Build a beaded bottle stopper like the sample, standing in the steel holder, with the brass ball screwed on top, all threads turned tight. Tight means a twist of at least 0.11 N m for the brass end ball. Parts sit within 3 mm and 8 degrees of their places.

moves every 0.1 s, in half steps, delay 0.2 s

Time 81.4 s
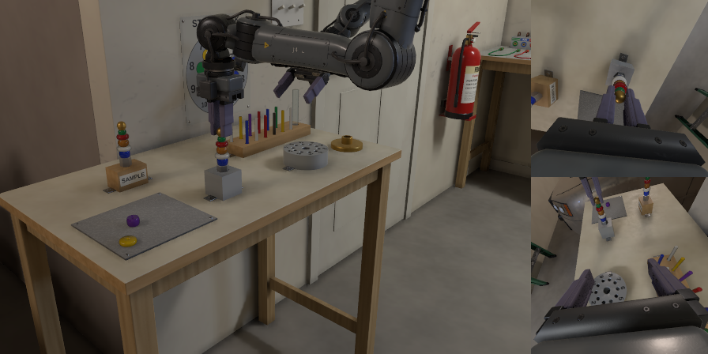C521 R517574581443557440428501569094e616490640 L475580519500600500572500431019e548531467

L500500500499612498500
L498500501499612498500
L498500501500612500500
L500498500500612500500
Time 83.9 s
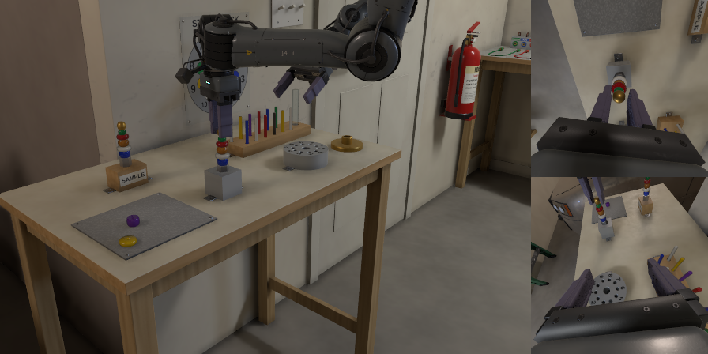C521 R517574581443557440428501569094e616490640 L475580519500600500439500580029e549529481

L500500500500388500500
L500500500500388500500
L500500500501388502500
L500500500500388500500
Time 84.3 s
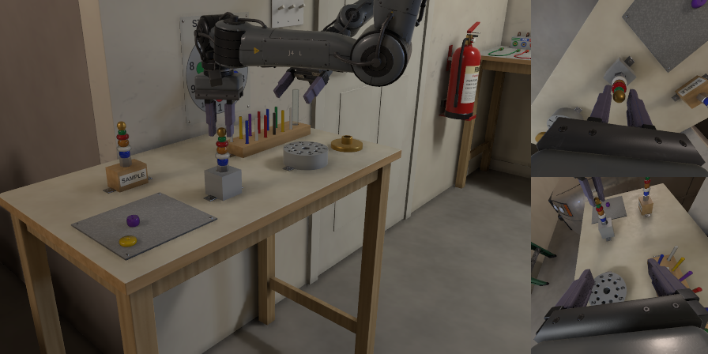C521 R517574581444557440428501569094e616490640 L475580519501600500400501506029e551531477

L499500498500388500500
L498500501500388500500
L500500500500388500500
L500500500500388500500
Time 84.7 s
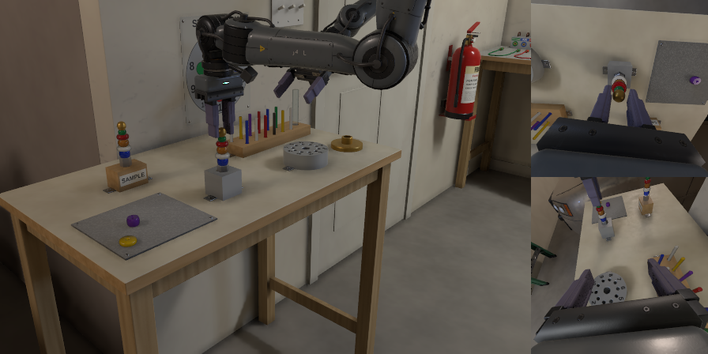C521 R517574581443557440428501569094e616490640 L475580519500600500430500429029e552531472

L500500500500388500500
L500500500500388500500
L500500500500388500500
L500500500500388500500
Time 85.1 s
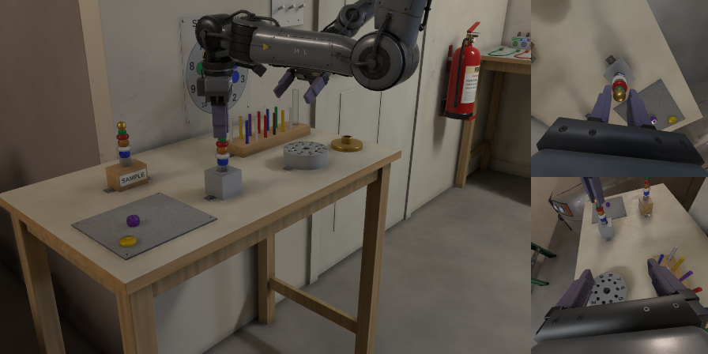C521 R517574581443557440428501569094e616490640 L475580519500600500497500400029e550531469

L500500500500388500500
L500500500500388500500
L500500500500388500500
L500500500500388500500
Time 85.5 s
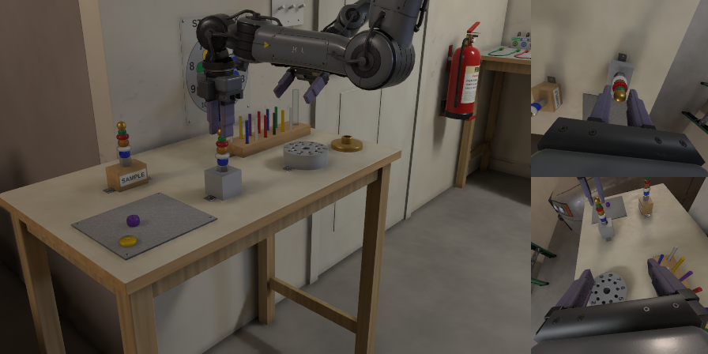C521 R517574581443557440428501569094e616490640 L475580519500600500580500440029e547531467

L500500500500388500500
L500498500500388500500
L500500500500388500500
L500500500500388500500
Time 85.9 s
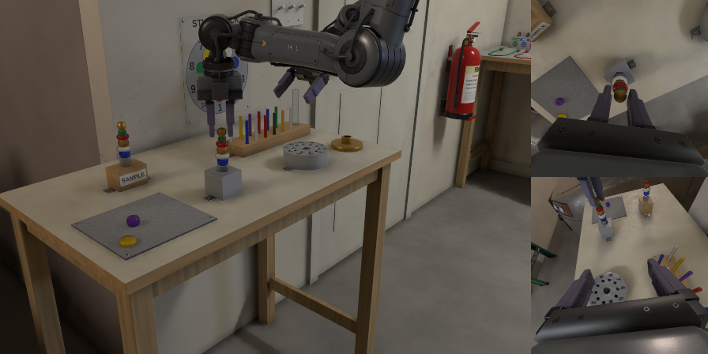C521 R517574581443557440428501569094e616490640 L475580519500600500598500522029e543530466

L501500502499388498500
L500500500499388498500e480492502
L499500498500392500500e492496500
L500500500500406500500
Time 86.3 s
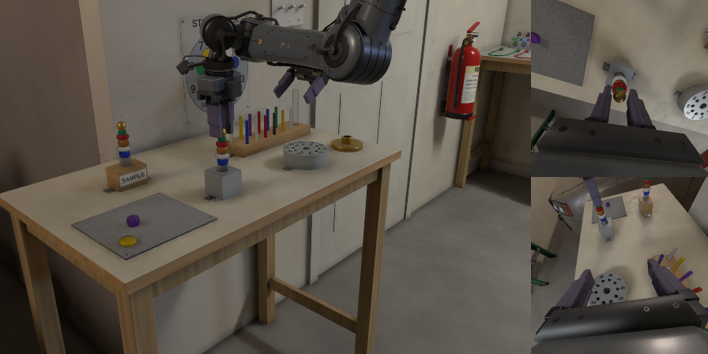C521 R517574581443557440428501569094e616490640 L475580519500600500548500588029e536528466

L498500501500428500471
L498500501500460500500
hold
hold
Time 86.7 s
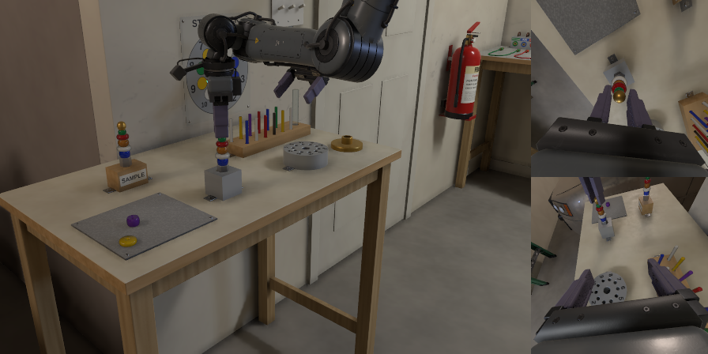C521 R517574581443557440428501569094e616490640 L475580519500600500480500598029e534527467

hold
hold
hold
hold
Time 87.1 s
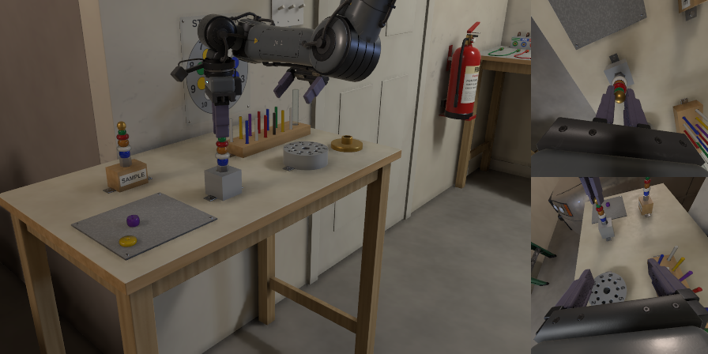C521 R517574581443557440428501569094e616490640 L475580519500600500474500597020e533527467

L500498500500548500500
L500498500500594500500
L500498500500610500500
L500498500500614500500
L500498500500614500500
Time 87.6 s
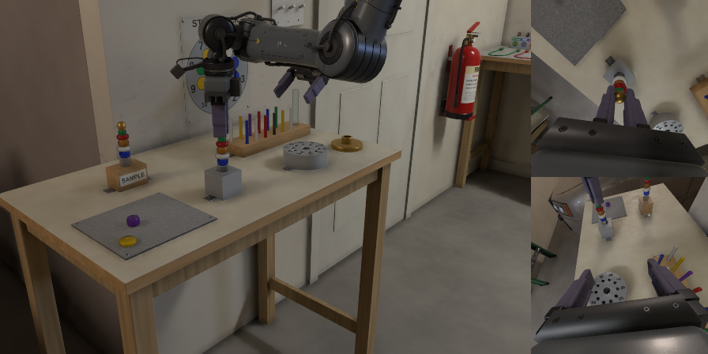C521 R517574581444557440428501569094e616490640 L475580519500600500519500598020e535528467

L500498500500612500500
L500498500500612500500
L499498498502612499500
L499498498502612499500
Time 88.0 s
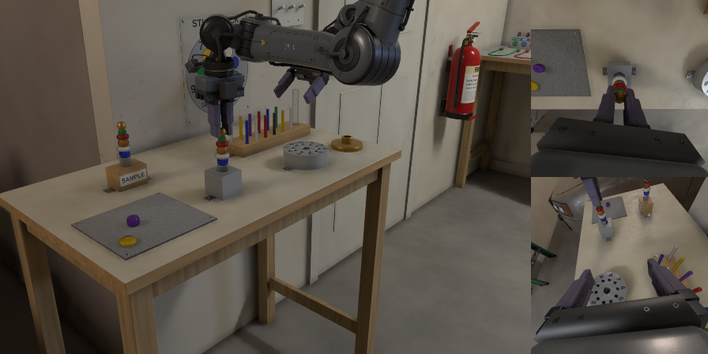C521 R517574581443557440428501569094e616490640 L475580519500600499587500550020e541530466

L500498500500612500500
L500498500500612500500
L500498500500612500500
L500498500500614500500
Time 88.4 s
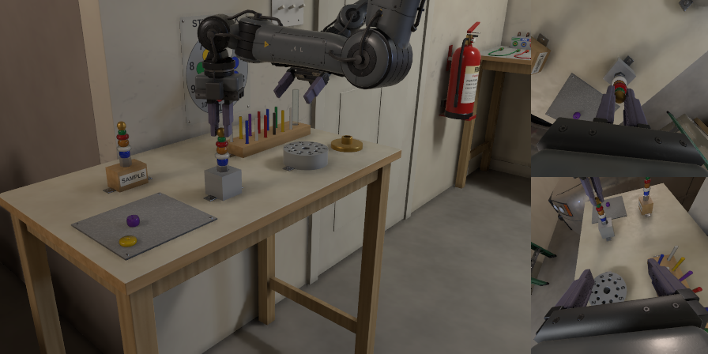C521 R517574581444557440428501569094e616490640 L475580519500600500595500467020e547531467

L498498501500612500500
L498498501500612500500
L498498501500612500500
L498498501500612500500
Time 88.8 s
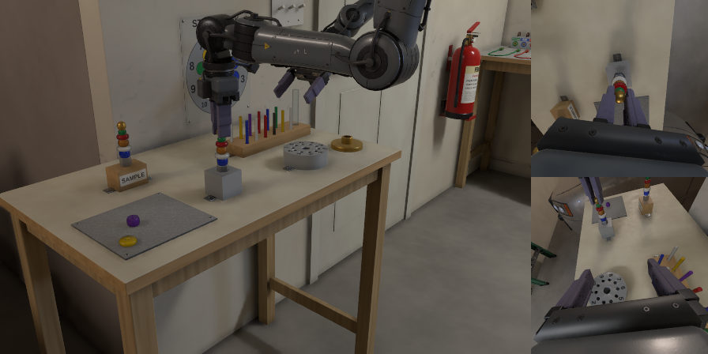C521 R517574581444557440428501569094e616490640 L475580519500600500547500412020e550531468

L500498500500612500500
L500498500500612500500
L500498500500612500500
L500498500500612500500
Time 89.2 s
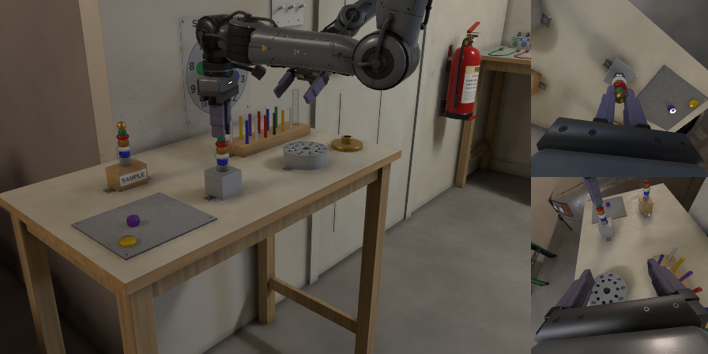C521 R517574581443557440428501569094e616490640 L475580519500600500454500411020e552531471

L501498502500612500500
L501498502500612500500
L501498502500612500500
L500498500500612500500
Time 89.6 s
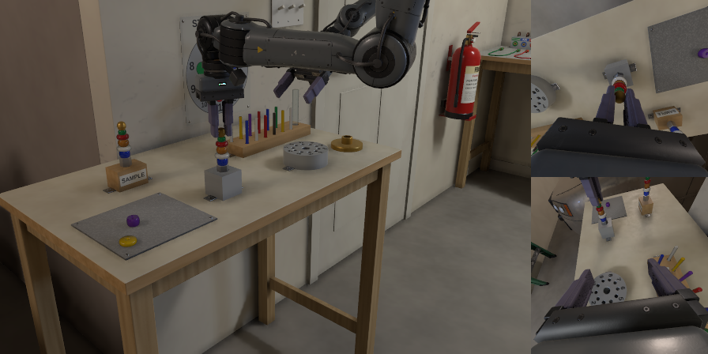C521 R517574581443557440428501569094e616490640 L475580519500600500403500476020e552531474

L500498500500612500500
L500498500500612500500
L500498500500610500500e485490534
L500498500500594500500
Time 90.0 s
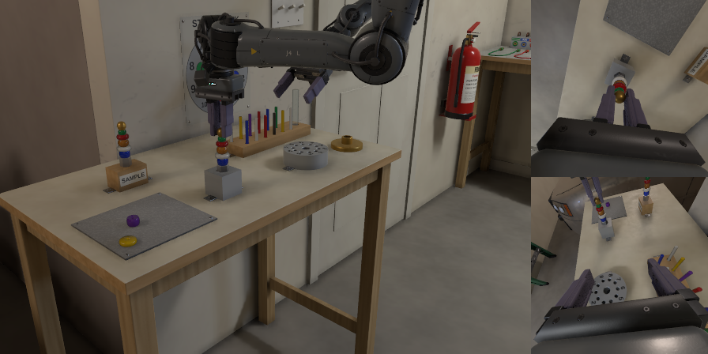C521 R517574581443557440428501569094e616490640 L475580519500600500418500558020e550530478

L500498500499572498510e496496514
L500498500499540498500
hold
hold
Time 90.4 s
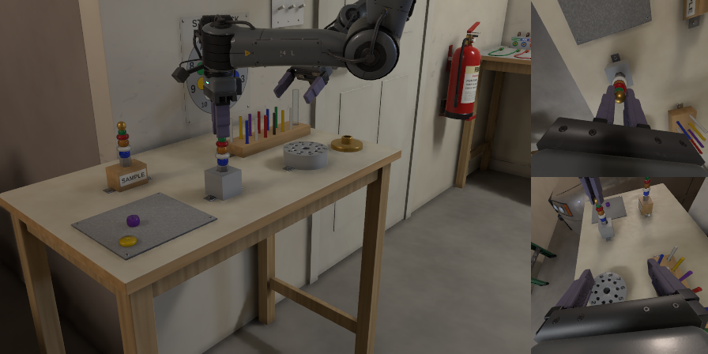C521 R517574581443557440428501569094e616490640 L475580519500600500468500595020e548528483

L500498500500500500500
hold
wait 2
L500500500500452500500
L500500500500404500500
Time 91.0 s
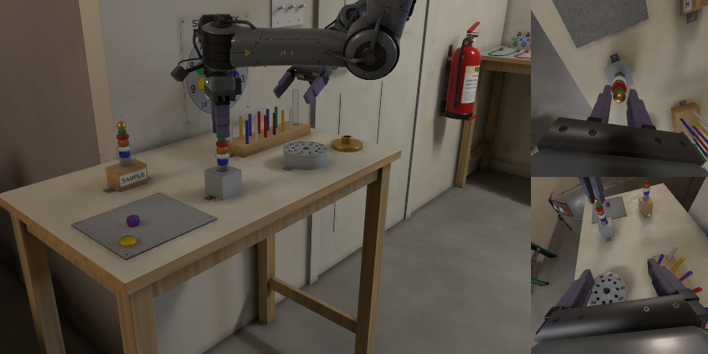C521 R517574581443557440428501569094e616490640 L475580519500600500471500596030e548528484

L502500499500388500500
L500500500500388500500
L500500500500388500500
L500500500500388500500
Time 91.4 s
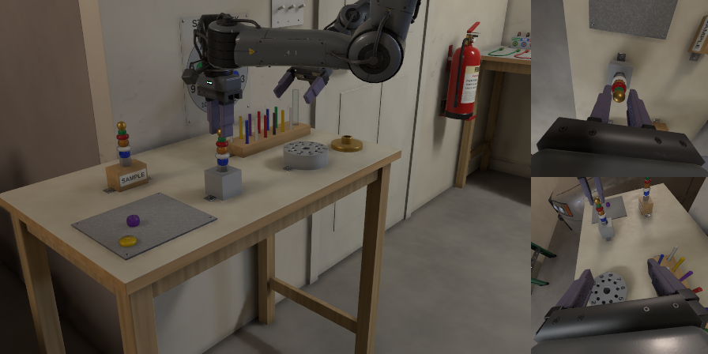C521 R517574581444557440428501569094e616490640 L475580519500600500424500565030e550530480

L500500500500388500500
L500500500500388500500
L500500500498388501500
L500500500498388501500
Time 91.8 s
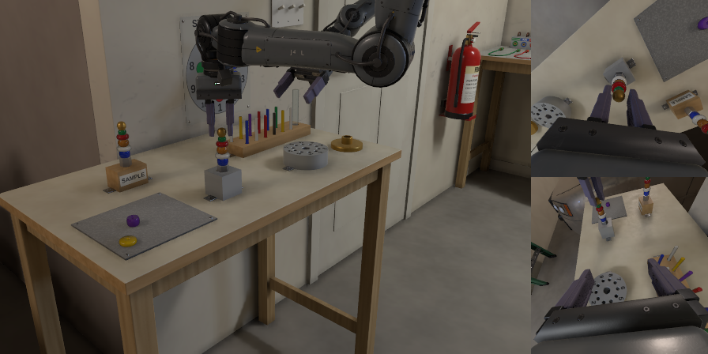C521 R517574581443557440428501569094e616490640 L475580519500600500401500485030e552531475

L500500500500390500500
L500500500500388500500
L500500500500388500500
L500500500501388502500
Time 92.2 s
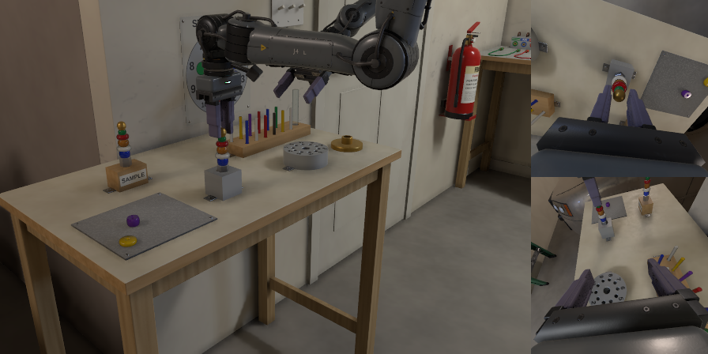C521 R517574581443557440428501569094e616490640 L475580519500600500438500422030e551531471

L500500500500388500500
L500500500500388500500
L498500501500388500500
L500500500500388500500
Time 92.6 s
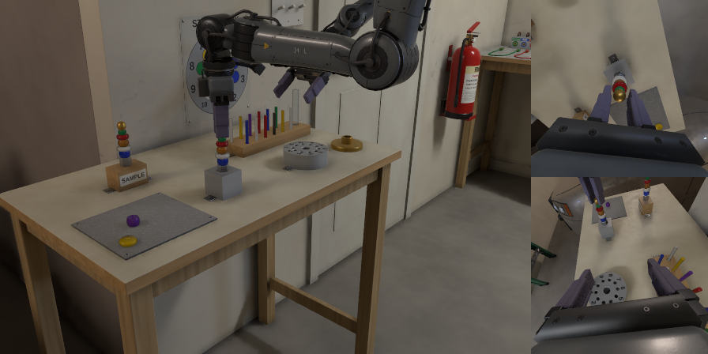C521 R517574581443557440428501569094e616490640 L475580519500600500529500404030e550531468

L500500500500388500500
L500500500500388500500
L500500500500388500500
L500500500500388500500
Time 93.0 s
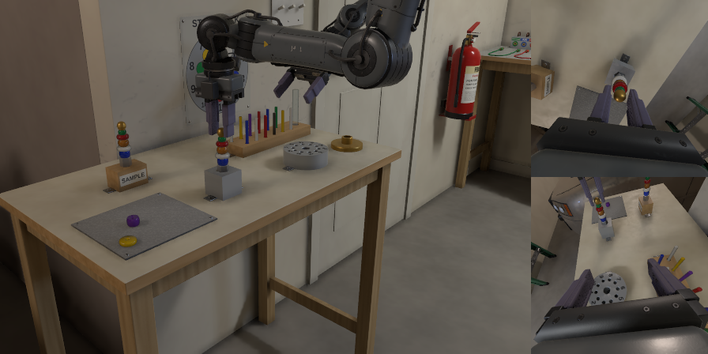C521 R517574581443557440428501569094e616490640 L475580519500600500591500459030e546531467

L500498500500390500500
L500500500500388500500
L498500501500388500500
L500500500499388498500e475494501
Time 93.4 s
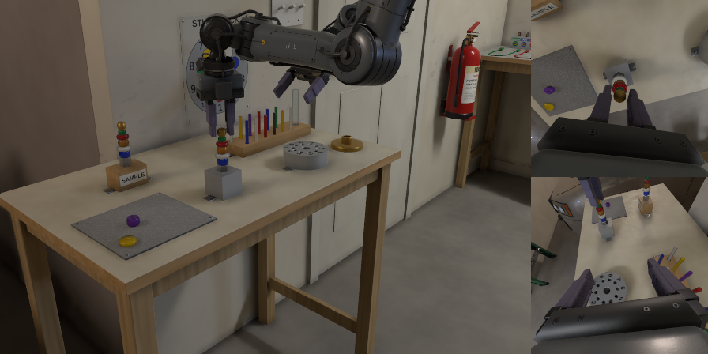C521 R517574581443557440428501569094e616490640 L475580519500600500591500542030e541530466

L500500500499388498500e483496499
L501500498500390500500e489496499
L500500500500406500500
L498500501500428500471
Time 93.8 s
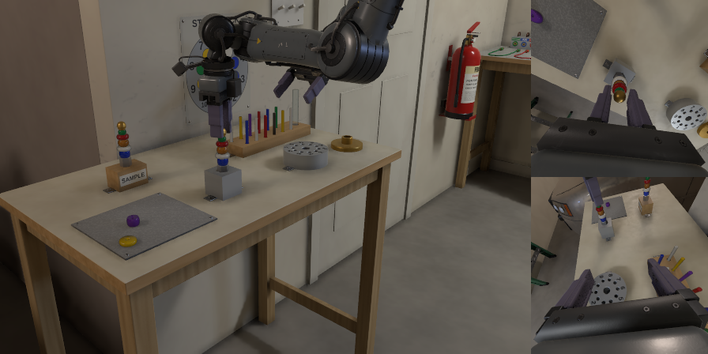C521 R517574581443557440428501569094e616490640 L475580519500600500528500596030e536528467

L498500501500460500500e477492499
hold
hold
hold
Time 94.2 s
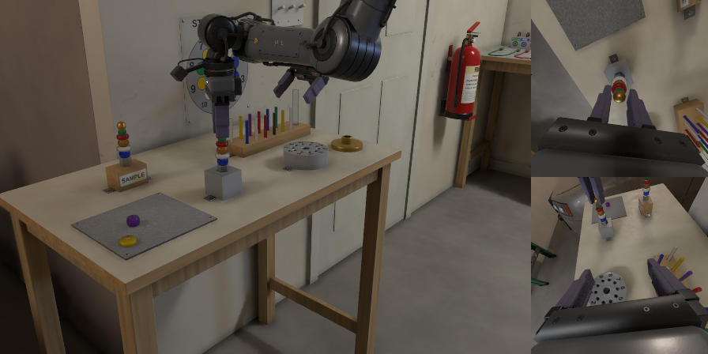C521 R517574581443557440428501569094e616490640 L475580519500600500474500597029e532527467

hold
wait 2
L502500499500548500500e523508499
L502500499498596501500
L502500499500612500500
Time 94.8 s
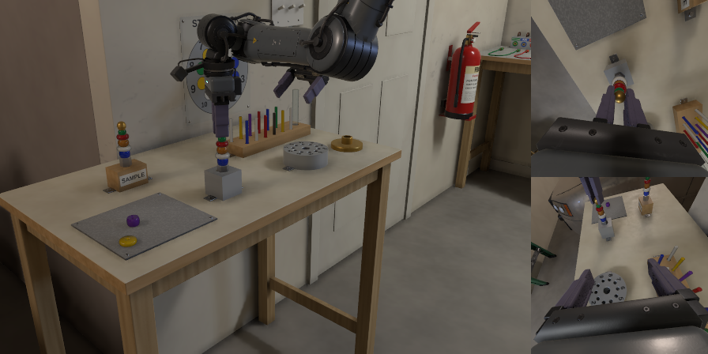C521 R517574581443557440428501569094e616490640 L475580519500600500474500597020e532527467

L500500500500612500500
L500500500500614500500
L500500500500614500500
L499500498500612500500
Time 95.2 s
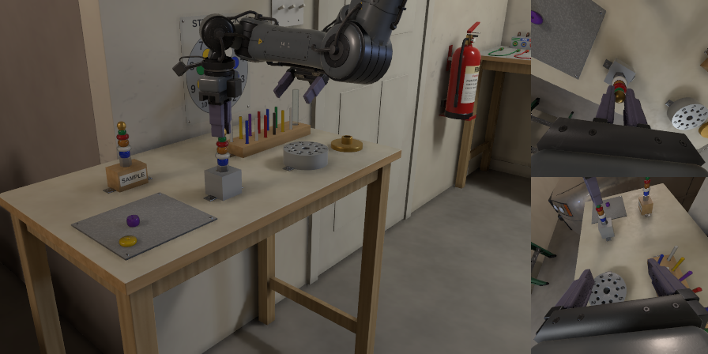C521 R517574581443557440428501569094e616490640 L475580519500600500549500587020e538529466

L499500498500612500500
L499500498500612500500
L499500498500612500500
L499500498500612500500
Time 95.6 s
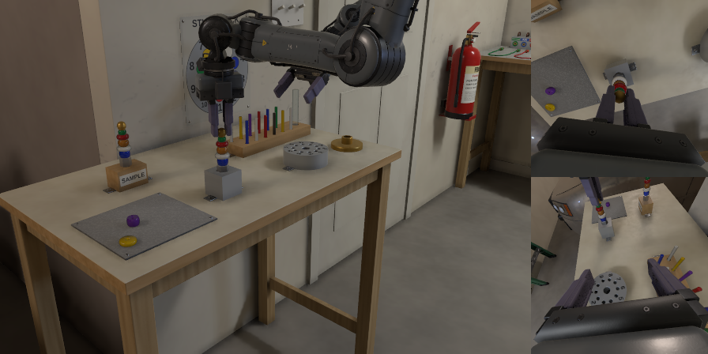C521 R517574581444557440428501569094e616490640 L475580519500600500598500520020e544530466

L499500498500612500500
L498500501500612500500
L498500501500612500500
L500500500500612500500
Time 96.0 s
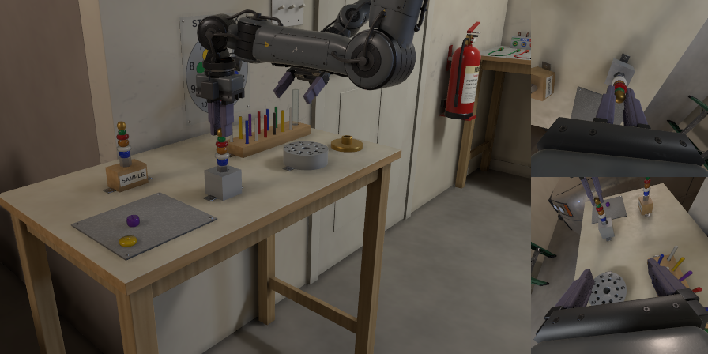C521 R517574581444557440428501569094e616490640 L475580519500600500579500439020e549531467

L500500500500612500500
L500500500500612500500
L498500501498614501500
L498500501500614500500
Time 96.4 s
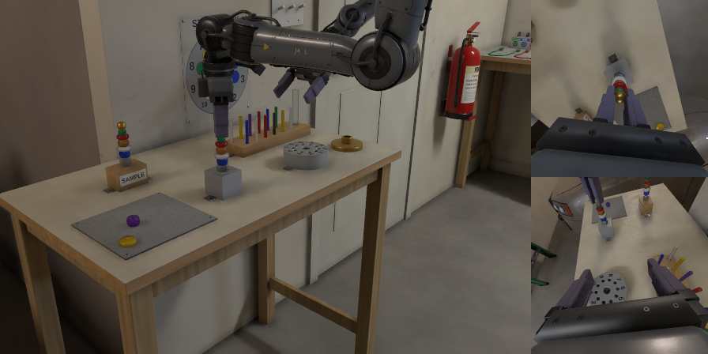C521 R517574581444557440428501569094e616490640 L475580519500600500506500400020e551531469

L500500500500612500500
L501500502500612500500
L501500502500614500500
L501500502500614500500
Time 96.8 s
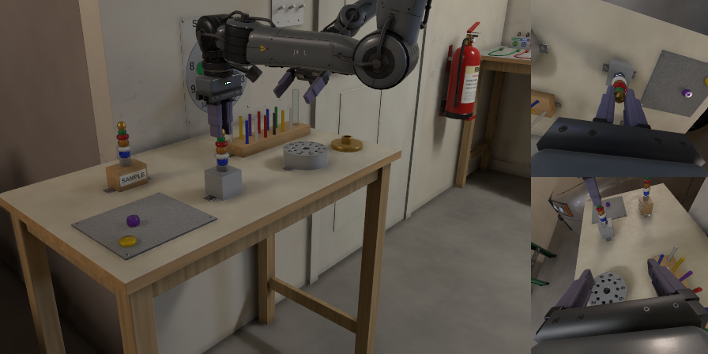C521 R517574581443557440428501569094e616490640 L475580518500600500429500430021e552531472

L501500502500614500500
L502500501500614500500
L502500501500614500500
L502500499500612500500
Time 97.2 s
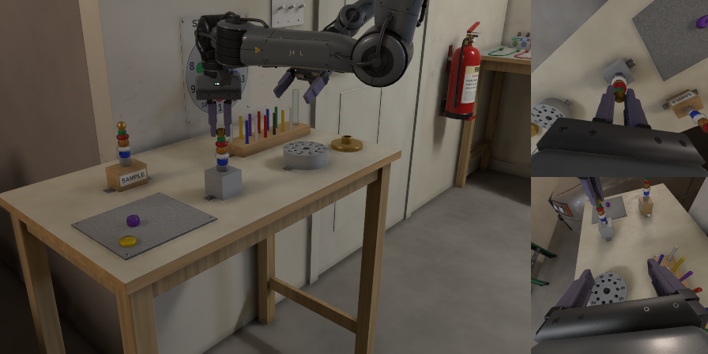C521 R517574581443557440428501569094e616490640 L475580519500600500400500508021e551530476

L502500499499610498500e485490534
L502500499499594498500
L500500500500572500500
L500500500500542500500e500500500
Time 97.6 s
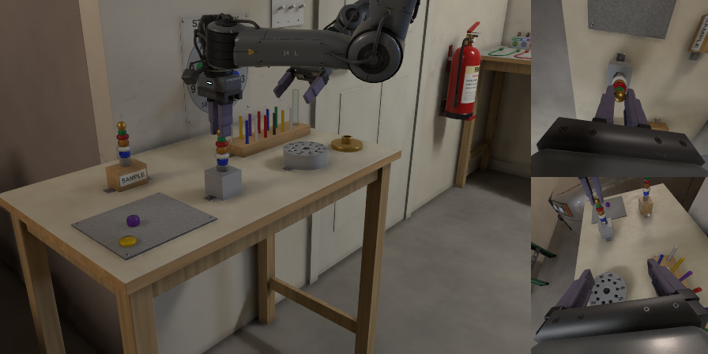C521 R517574581443557440428501569094e616490640 L475580519500600500440500580021e549529482

hold
hold
hold
L500500500501500502514
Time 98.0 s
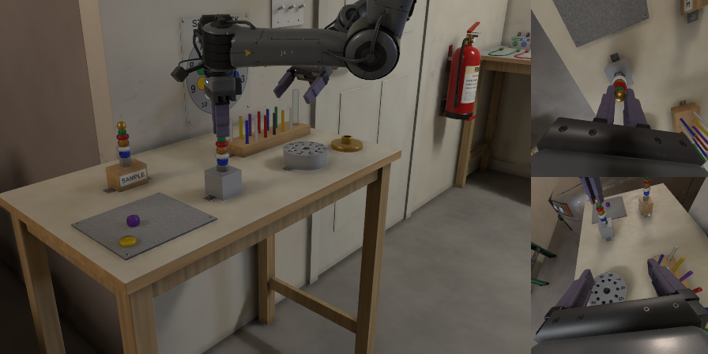C521 R517574581443557440428501569094e616490640 L475580519501600500470500595019e548528484

hold
L500500500500500500500
hold
hold
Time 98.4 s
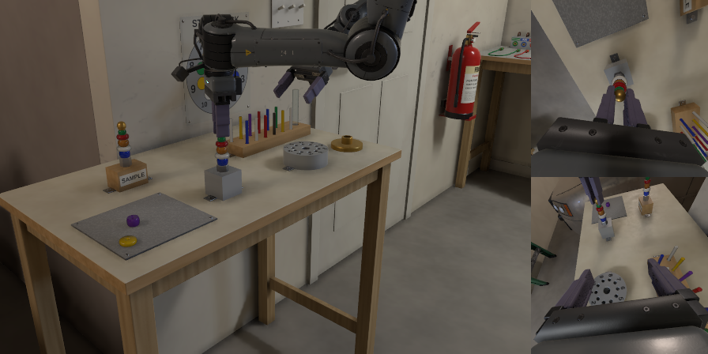C521 R517574581443557440428501569094e616490640 L475580519500600500470500595020e548529483

hold
hold
hold
L500500500500500500467
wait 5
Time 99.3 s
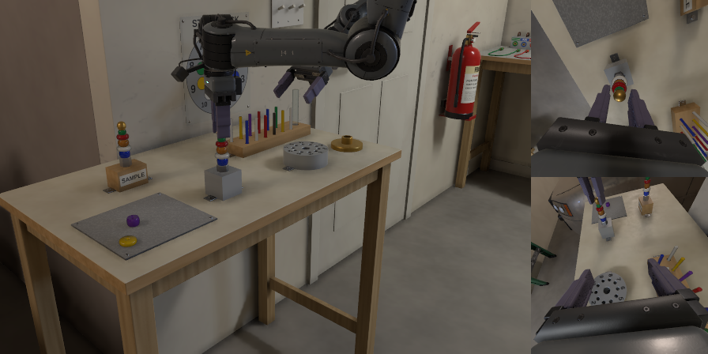C521 R517574581443557440428501569094e616490640 L475580519500600500470500595032e548529483

hold
hold
L500500500500522500500
L500500500500562500500e499500502
L500500500500592500500e500500500
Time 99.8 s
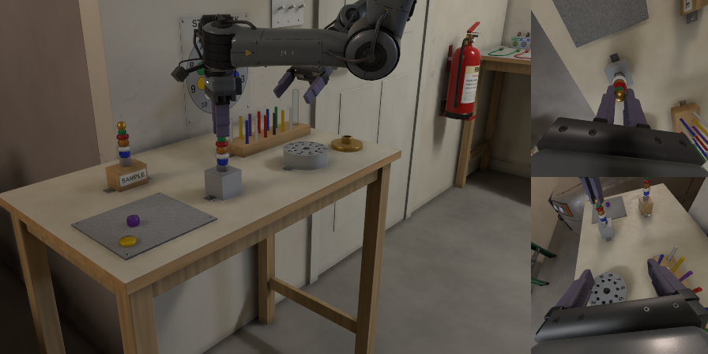C521 R517574581443557440428501569094e616490640 L475580519500600500470500595019e548529483

L500500500500604500500e500500500
L500500500500604500500e501500498
L500500500500602500500
L500500500500598500500e497498505
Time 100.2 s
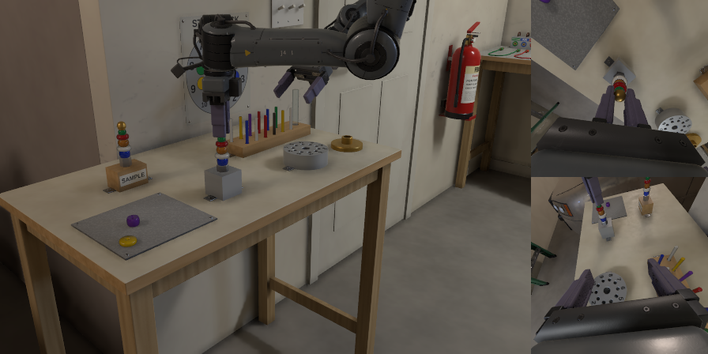C521 R517574581443557440428501569094e616490640 L475580519500600500529500596021e548528484

L500500500500594500500
L500500500500582500500e499498504
L501500502500566500500
L501500502500544500500
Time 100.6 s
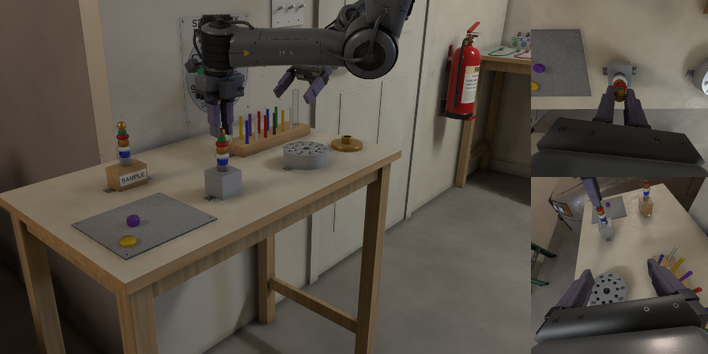C521 R517574581443557440428501569094e616490640 L475580519500600500586500551021e547528485

L501500502502522499500
hold
hold
hold
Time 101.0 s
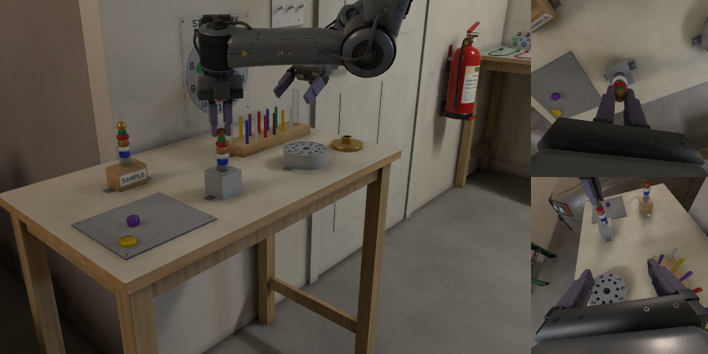C521 R517574581443557440428501569094e616490640 L475580519500600500598500520019e547528486

hold
hold
hold
L502500501
hold
hold
L502500501500500500514
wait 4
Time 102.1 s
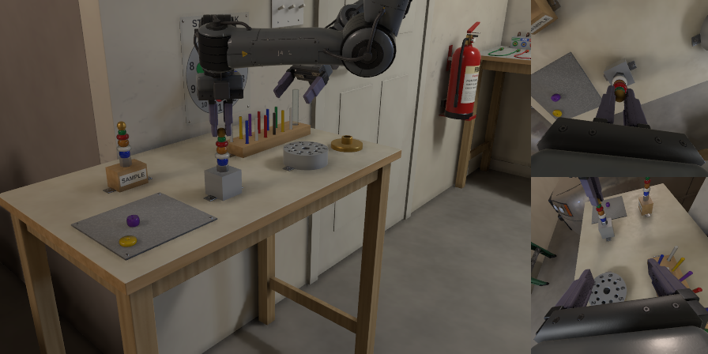C521 R517574581443557440428501569094e616490640 L475580519499600500598500519019e547528486

hold
hold
hold
hold
L500494500500500500517
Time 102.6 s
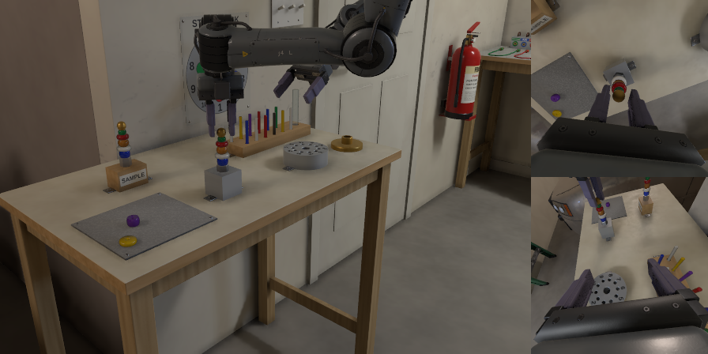C521 R517574581443557440428501569094e616490640 L475580519500600500598500519033e547527486

hold
hold
hold
L499500498
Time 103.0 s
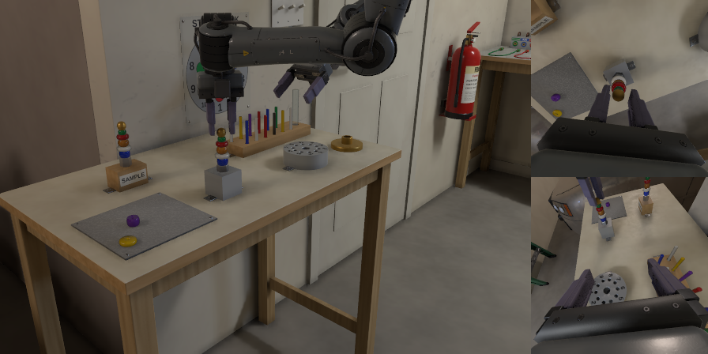C521 R517574581443557440428501569094e616490640 L476579519500600500598500519033e547527487

hold
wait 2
R500496500 L500496500
R500484500e500484500 L500484500e496480507
R501468502e499466498 L500468500e495464504
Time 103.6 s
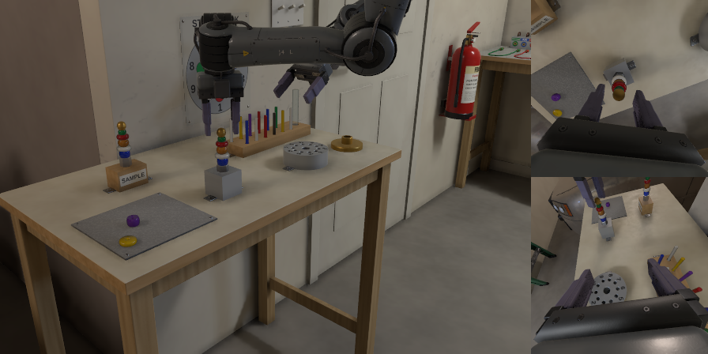C521 R517574581443557440428501569094e616490640 L475579519500600500598500519050e547527487

R499456502e500456500 L499454502e499456504
R500500500e499498498 L500500500e498496494
Re500520500 Le499520498
hold
